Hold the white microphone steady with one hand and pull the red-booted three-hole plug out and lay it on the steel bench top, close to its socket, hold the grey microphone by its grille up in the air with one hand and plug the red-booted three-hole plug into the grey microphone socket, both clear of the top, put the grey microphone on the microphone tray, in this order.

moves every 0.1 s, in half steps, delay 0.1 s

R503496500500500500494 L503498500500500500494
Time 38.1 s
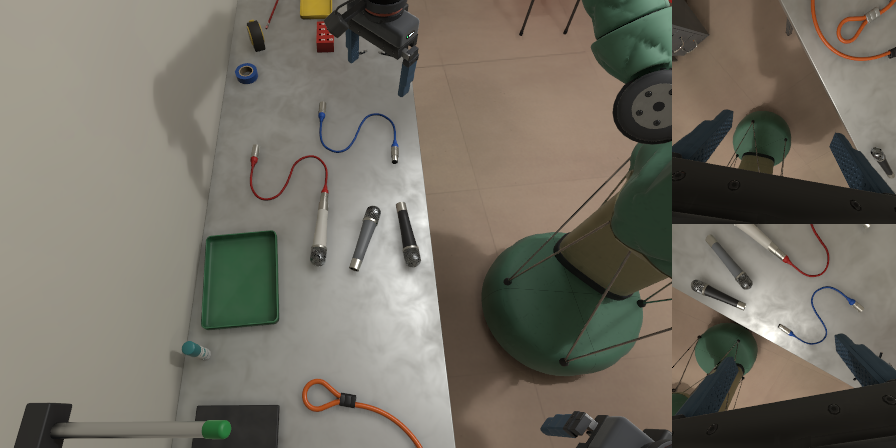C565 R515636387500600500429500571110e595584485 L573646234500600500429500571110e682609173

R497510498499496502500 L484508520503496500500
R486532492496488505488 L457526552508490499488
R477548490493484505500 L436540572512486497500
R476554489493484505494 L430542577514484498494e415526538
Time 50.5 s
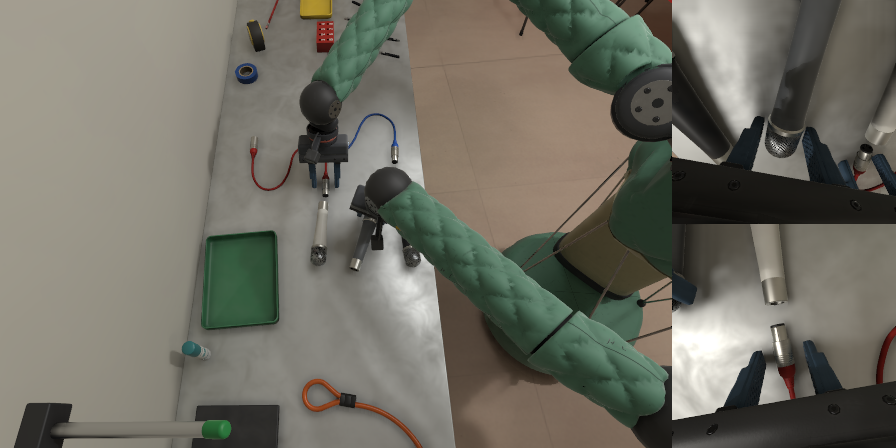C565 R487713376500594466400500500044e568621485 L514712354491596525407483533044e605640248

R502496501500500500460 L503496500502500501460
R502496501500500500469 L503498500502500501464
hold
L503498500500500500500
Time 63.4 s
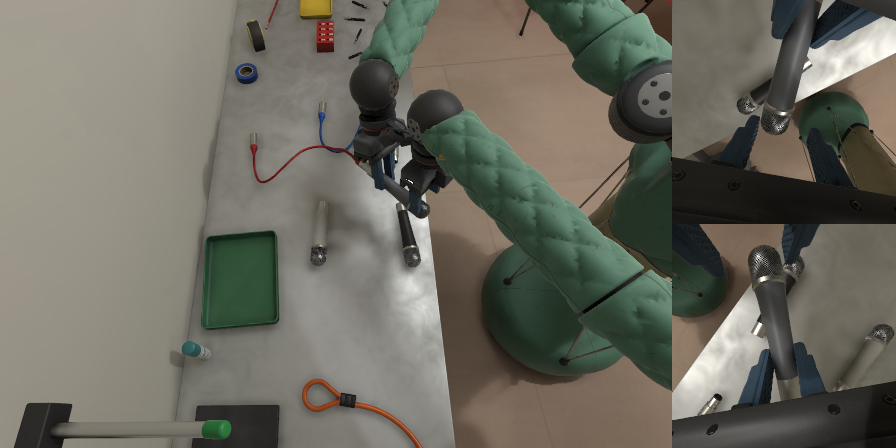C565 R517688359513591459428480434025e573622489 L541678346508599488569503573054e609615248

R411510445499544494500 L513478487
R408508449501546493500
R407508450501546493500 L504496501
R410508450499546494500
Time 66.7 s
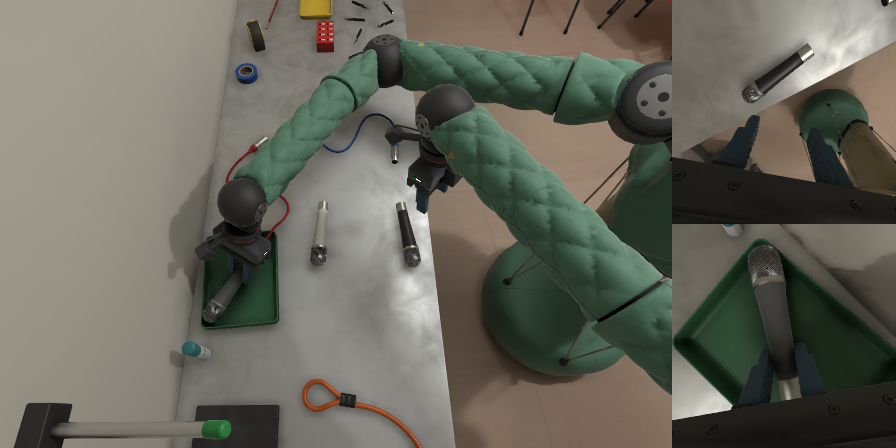C565 R441710317479592467415499552025e527673437 L542676344508599488569503573054e610614247

hold
hold
hold
R503496500500500500518
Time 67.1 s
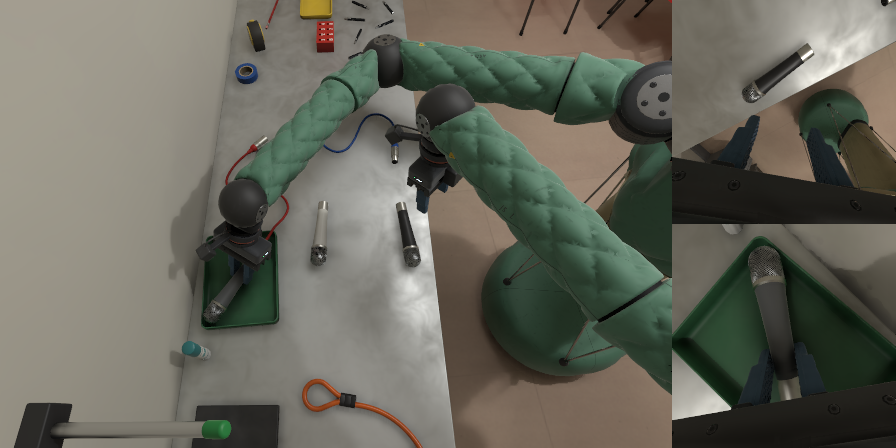C565 R441710317479592467415499552025e527673438 L542675344508599488569503573054e610614247

hold
hold
hold
R502492501
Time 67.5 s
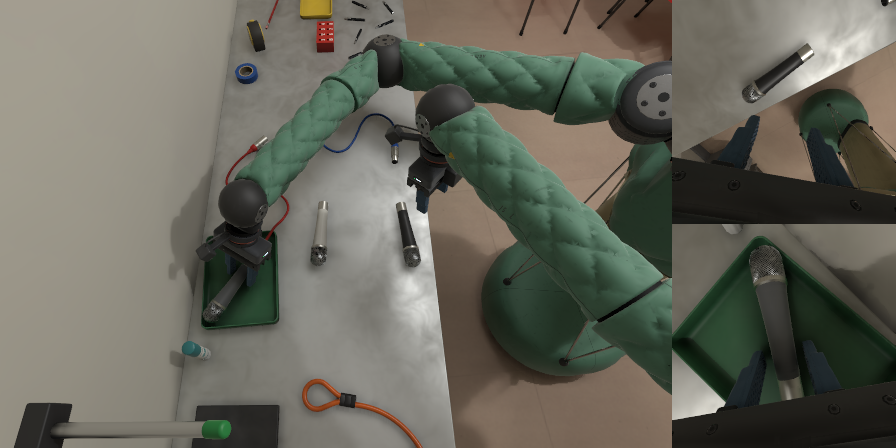C565 R441710317479592467415499552043e527673438 L542676344508599488569503573054e610614247

R502472501
R502448501
R503430500e490486484
R503420500e488486480
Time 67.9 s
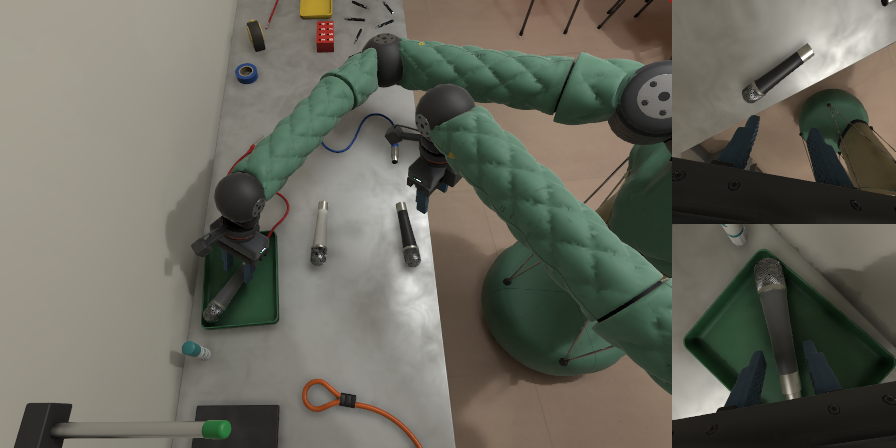C565 R441702317479592467415499552043e526670437 L542676344508599488569503573054e610614247

R503410500
R503414500
R503444500
hold
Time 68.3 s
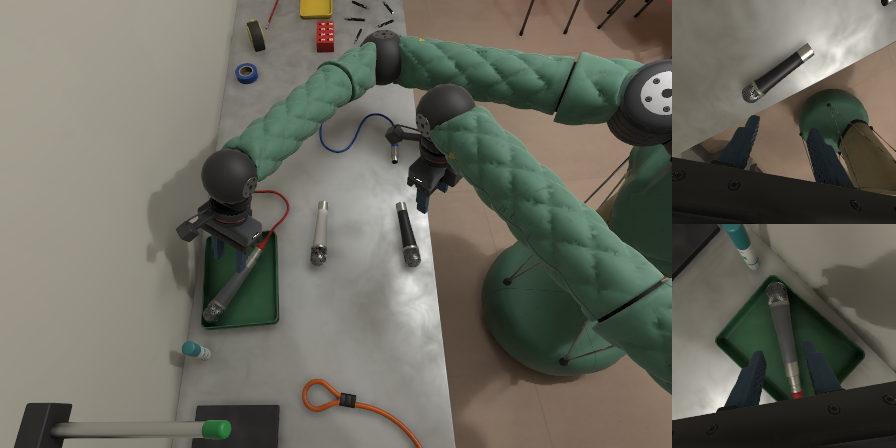C565 R441686317479592467415499552043e524667435 L542675344508599488569503573054e610614247

hold
hold
hold
hold
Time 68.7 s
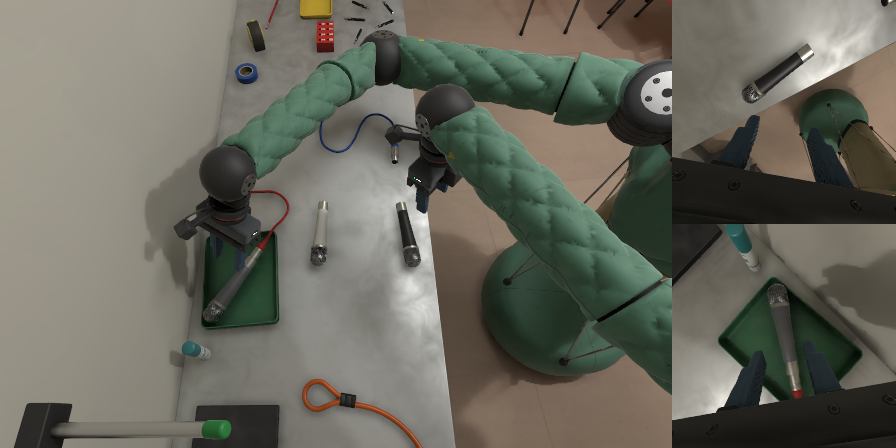C565 R441686317479592467415499552043e524667434 L542676344508599488569503573054e610614247

hold
hold
hold
hold
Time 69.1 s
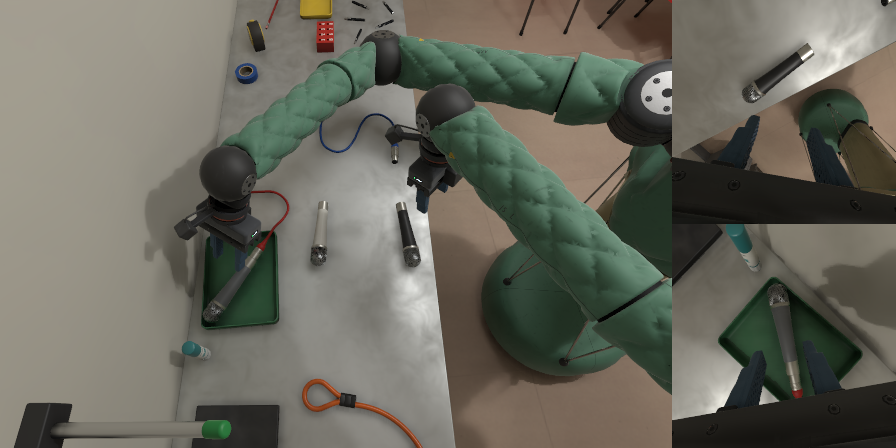C565 R441686317479592467415499552043e524667435 L542675344508599488569503573054e610614247

hold
hold
hold
hold
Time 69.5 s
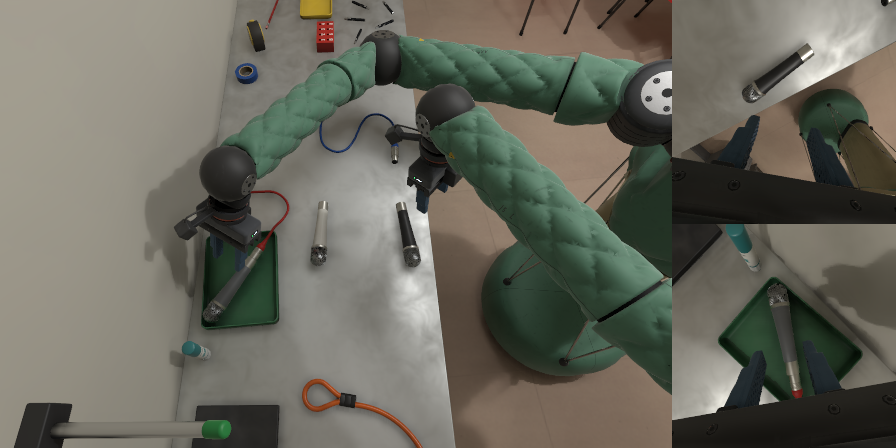C565 R441686317479592467415499552043e524667435 L542675344508599488569503573054e610614247

done
